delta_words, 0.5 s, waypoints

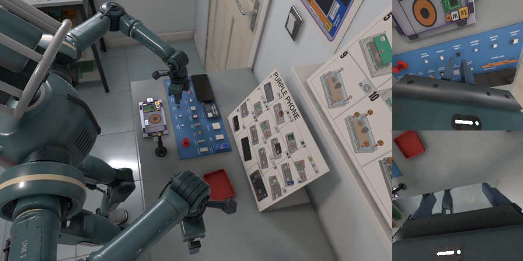R 8 723 218, 0 100 0, 22 0 -98, 110. L -37 939 803, 0 100 0, 26 0 97, 16. Base. Camera 1004, 3 82 57, 100 -4 0

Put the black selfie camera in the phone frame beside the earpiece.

L down 8 away 2 ccw 26 B500500500
